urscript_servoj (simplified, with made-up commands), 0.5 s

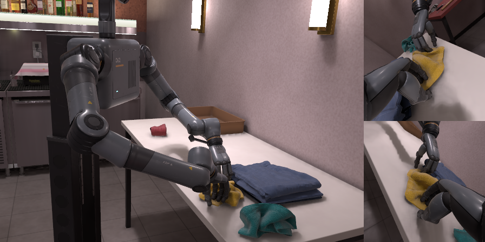R joints 31 50 -56 80 -81 38 119, 511 -97 818, 3 8 -100, 35 93 8, 22, tips 17 28 124, 25 66 125, 6 66 124, -14 67 121. L joints 16 42 -50 109 36 -44 3, 493 69 820, 5 -5 -100, -62 78 -7, 29, tips 17 -24 123, 26 -69 125, 6 -70 124, -15 -71 121. Torso joints 727. Base. Camera 701 -1130 1367, -28 93 -25, 95 30 4
right: servoj([0.5468, 0.8716, -0.9853, 1.4045, -1.4210, 0.6687, 2.0853])
right: rq_move(197)
right: set_thumb([0.017, 0.028, 0.124])
right: set_index([0.025, 0.066, 0.125])
right: set_middle([0.006, 0.066, 0.124])
right: set_ring([-0.014, 0.067, 0.121])
left: servoj([0.2724, 0.7392, -0.8690, 1.9032, 0.6333, -0.7639, 0.0512])
left: rq_move(177)
left: set_thumb([0.017, -0.024, 0.123])
left: set_index([0.026, -0.069, 0.125])
left: set_middle([0.006, -0.070, 0.124])
left: set_ring([-0.015, -0.071, 0.121])
set_torso([0.727])
set_base([0.000, 0.000, 0.0000])

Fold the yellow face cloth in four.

right: servoj([0.5440, 0.8654, -0.9850, 1.3950, -1.4173, 0.6682, 2.0754])
right: rq_move(196)
right: set_thumb([0.017, 0.028, 0.123])
right: set_middle([0.006, 0.067, 0.125])
left: servoj([0.2560, 0.7417, -0.8657, 1.8965, 0.6341, -0.7223, 0.0373])
left: rq_move(171)
left: set_thumb([0.017, -0.023, 0.123])
left: set_index([0.026, -0.071, 0.125])
left: set_middle([0.006, -0.070, 0.125])
set_base([0.000, 0.000, -0.0002])
